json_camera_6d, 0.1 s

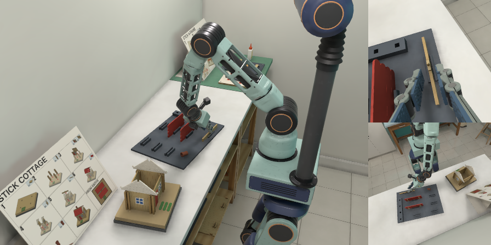R 105 25 1772, 34 33 88, 86 28 -43, 24. Base. Camera 1023, 0 -85 -53
{"arm": {"position": [0.105, 0.025, 1.772], "rotation": [0.391, -0.902, 0.184, 0.857, 0.284, -0.430], "gripper": 0.024}, "base": [0.000, 0.000, 0.000]}

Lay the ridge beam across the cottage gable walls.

{"arm": {"position": [0.110, 0.030, 1.786], "rotation": [0.386, -0.904, 0.186, 0.857, 0.277, -0.434], "gripper": 0.024}, "base": [0.000, 0.000, 0.000]}
